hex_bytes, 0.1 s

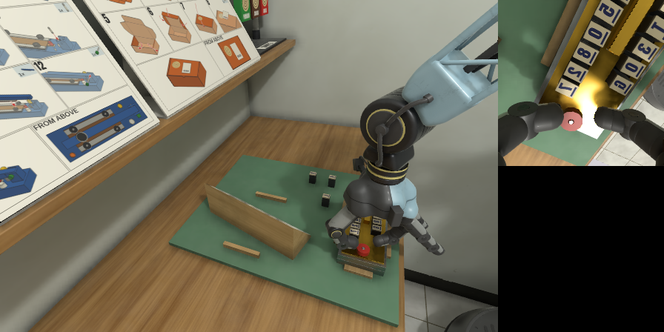R 204 455 361, -1 100 0, 100 1 2, 29, tips 0 -29 159, 30 125 157, 0 23 160, -30 122 159. Camera 511, -4 56 83, 100 8 0

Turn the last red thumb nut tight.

7F07B08038008007FFD61800813801800800800800800800800800800
